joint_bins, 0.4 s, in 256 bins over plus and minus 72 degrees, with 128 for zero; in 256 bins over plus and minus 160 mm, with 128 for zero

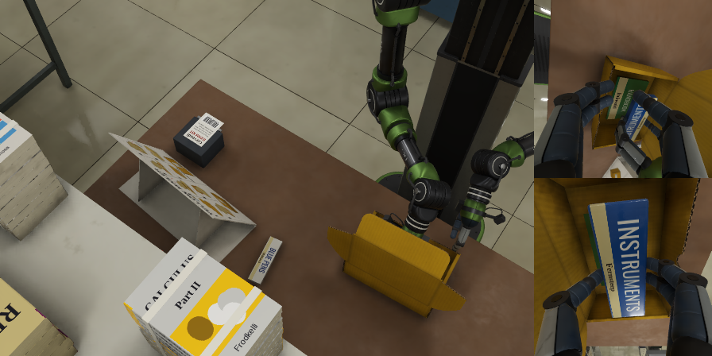R joints -43 1 100 -28 -73 -134, 435 42 108, 0 0 -100, -100 3 0, 52, tips 0 -33 145, 12 36 146, -12 36 146. L joints -32 -36 130 -45 -51 -121, 351 152 149, 34 -1 -94, 93 17 33, 26, tips 0 23 145, 12 -20 147, -12 -21 146. Torso joints 734. Base. Camera 1244 136 1730, -44 -29 -85, -51 86 -3

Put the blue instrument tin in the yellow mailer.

128 129 109 125 144 136 75 128 128 128 128 128 128 128 128 128 128 128 128 128 128 128 48 128 128 129 128 127 129 128 127 129 128 128 128 128
